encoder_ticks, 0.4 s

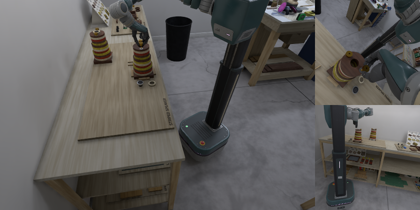R joints 107 48 -111 84 126 -111 -137, 469 -257 1118, 0 -1 -100, -99 11 0, 18, tips 15 30 124, 24 63 126, 6 63 126, -11 43 56, -22 42 51. Torso joints 789. Base. Camera 891 630 1584, -36 -60 -71, -85 52 -1
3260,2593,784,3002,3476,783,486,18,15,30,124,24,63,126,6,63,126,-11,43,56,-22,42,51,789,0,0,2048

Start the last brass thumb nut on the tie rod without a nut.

3259,2593,784,3000,3475,783,485,3,15,36,122,23,60,125,6,60,124,-11,42,58,-21,41,53,789,0,0,2048
